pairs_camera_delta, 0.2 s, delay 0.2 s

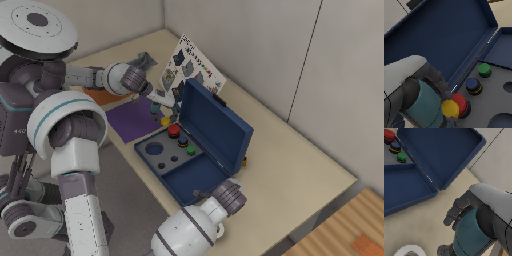R 128 277 1305, -3 70 72, 42 -64 64, 40, tips 21 28 153, 30 88 154, 6 88 155. L -115 -37 1616, 0 69 72, -99 11 -10, 36, tips 21 -28 154, 30 -83 154, 5 -85 154. Base. Camera 1263, 2 -70 -72

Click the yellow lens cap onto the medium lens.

R: position x=+0 y=+0 z=+0 rotation rx=+0.1 ry=+0.0 rz=+0.0 grip=-1 thumb thumb_x=+0 thumb_y=+0 thumb_z=+0 index index_x=+0 index_y=-1 index_z=+0 | L: position x=+58 y=+52 z=-17 rotation rx=-0.2 ry=+1.4 rz=+0.8 grip=-15 thumb thumb_x=+1 thumb_y=-8 thumb_z=-1 index index_x=+0 index_y=+2 index_z=+0 middle middle_x=+0 middle_y=+5 middle_z=-2 | base forward=+0 left=+0 turn_left=+0.0
